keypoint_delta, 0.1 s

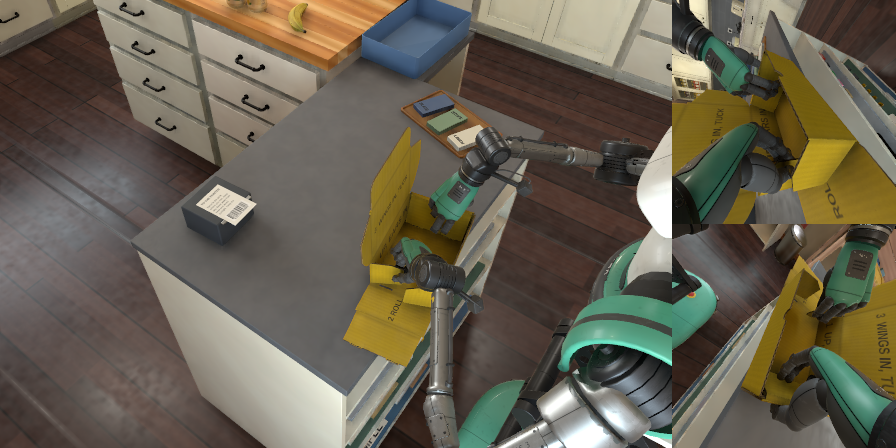R 257 969 843, 1 93 38, -66 29 -69, 33, tips 15 24 124, 23 69 125, 7 74 125, -10 40 65, -21 39 59. L 127 970 689, -52 84 18, -34 -1 -94, 0, tips 17 -41 124, 24 -54 126, 9 -51 124, -10 -43 56, -22 -42 51. Base. Camera 1871, 0 76 65, 100 0 0

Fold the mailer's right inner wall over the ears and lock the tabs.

R492506492502495501532488534t502516496i499493498m499494498r500500497l500501497 L500501500500499500500499500t504467482i495519490m496513493r500501500l500500500 B500500500
